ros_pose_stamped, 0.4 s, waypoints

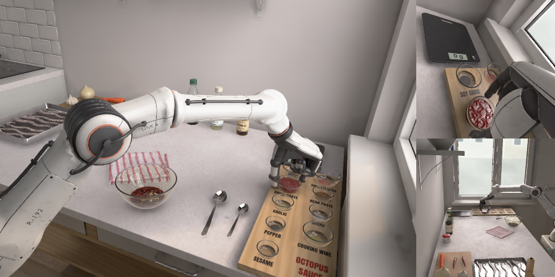R 753 -396 50, 1 0 -100, 76 -65 1, 51, tips 21 16 177, 21 116 178, 9 62 97, -14 60 84, -30 56 77. Base. Camera -87 -526 568, 81 40 -44, 46 -88 5
pose: {position: {x: 0.7530, y: -0.3960, z: 0.0501}, orientation: {x: 0.907, y: 0.421, z: 0.003, w: 0.002}}
gripper: {position: 0.0511}
thumb: {thumb_x: 0.0207, thumb_y: 0.0165, thumb_z: 0.1766}
index: {index_x: 0.0209, index_y: 0.1161, index_z: 0.1782}
middle: {middle_x: 0.0088, middle_y: 0.0616, middle_z: 0.0967}
ring: {ring_x: -0.0140, ring_y: 0.0598, ring_z: 0.0844}
little: {little_x: -0.0304, little_y: 0.0560, little_z: 0.0766}
base: {forward: 0.0000, left: 0.0000, turn_left: 0.000}

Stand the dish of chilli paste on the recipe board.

pose: {position: {x: 0.7417, y: -0.3906, z: 0.0910}, orientation: {x: 0.907, y: 0.421, z: 0.003, w: 0.003}}
gripper: {position: 0.0599}
thumb: {thumb_x: 0.0207, thumb_y: 0.0097, thumb_z: 0.1767}
index: {index_x: 0.0209, index_y: 0.1234, index_z: 0.1782}
middle: {middle_x: 0.0088, middle_y: 0.0620, middle_z: 0.1051}
ring: {ring_x: -0.0139, ring_y: 0.0576, ring_z: 0.0926}
little: {little_x: -0.0304, little_y: 0.0559, little_z: 0.0810}
